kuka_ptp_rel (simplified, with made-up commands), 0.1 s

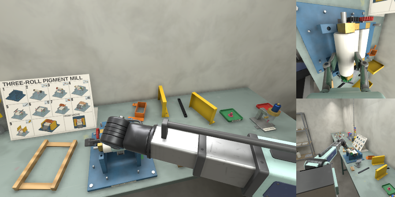R joints 30 88 83 86 -28 -73 -25, 594 -435 137, 0 -52 -85, 0 -85 52, 49. Torso joints 715. Base. Camera 577 -21 648, -18 -79 -58, -98 22 1

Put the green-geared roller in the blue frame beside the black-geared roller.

PTP_REL {A1 0.02, A2 -0.25, A3 0.0, A4 0.0, A5 -0.03, A6 0.22, A7 0.11}
GRIP(39.1)
